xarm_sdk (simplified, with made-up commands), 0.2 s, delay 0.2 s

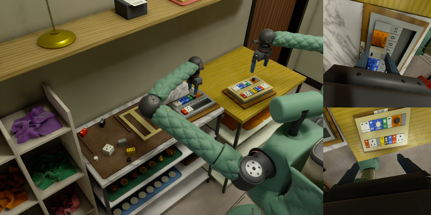R 539 -348 1105, 0 0 -100, 0 -100 0, 110. L 755 -17 940, 0 0 -100, -100 -1 0, 44. Base. Camera -345 1020 2130, 61 -44 -67, -58 -81 0
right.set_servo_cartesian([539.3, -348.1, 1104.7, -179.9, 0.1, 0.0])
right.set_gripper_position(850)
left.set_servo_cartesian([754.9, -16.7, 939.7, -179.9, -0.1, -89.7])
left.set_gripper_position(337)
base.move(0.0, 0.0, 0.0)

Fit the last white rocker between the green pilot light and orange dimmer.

right.set_servo_cartesian([539.3, -348.3, 1104.7, -180.0, 0.1, 0.0])
left.set_servo_cartesian([755.5, -16.4, 926.8, -179.9, -0.1, -89.7])
left.set_gripper_position(261)
base.move(0.0, 0.1, 0.0)
